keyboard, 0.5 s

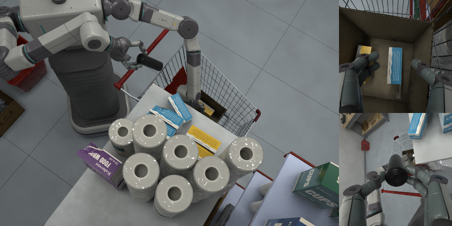R -42 1122 637, 69 72 8, -50 55 -67, 34, tips 0 -26 145, 12 26 146, -12 25 146. L 297 1849 658, 45 84 -30, -55 0 -83, 63, tips 0 41 145, 12 -40 146, -12 -40 147. Camera 2592, 6 94 34, 100 -6 0

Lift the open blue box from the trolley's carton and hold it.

R> x15 index 0 -1 -1 middle 0 -1 -1 L> d3 f40
